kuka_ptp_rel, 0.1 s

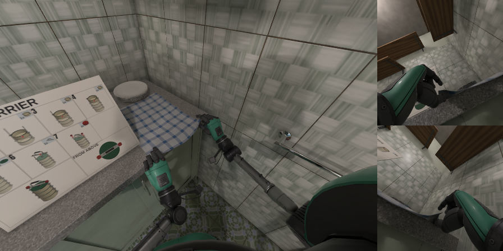R joints 8 25 -17 74 5 44 24, 569 -203 938, 89 41 -21, 19 8 98, 12, tips 15 29 124, 15 68 126, 7 43 74, -10 41 65, -21 39 59. L joints 4 11 -59 89 69 78 -71, 426 17 940, 95 21 -21, -20 -8 -98, 11, tips 15 -28 124, 16 -65 125, 6 -43 73, -10 -40 66, -22 -39 59. Torso joints 333. Base. Head -15 42. Camera 100 -22 1393, 69 -19 -70, -26 -97 1

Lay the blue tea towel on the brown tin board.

R: PTP_REL {A1 0.11, A2 -0.06, A3 -0.05, A4 -0.23, A5 -0.02, A6 0.11, A7 0.00}
R: GRIP(15.0)
R: SET_index({index_x 0.5, index_y -1.1, index_z -1.1})
L: GRIP(12.4)
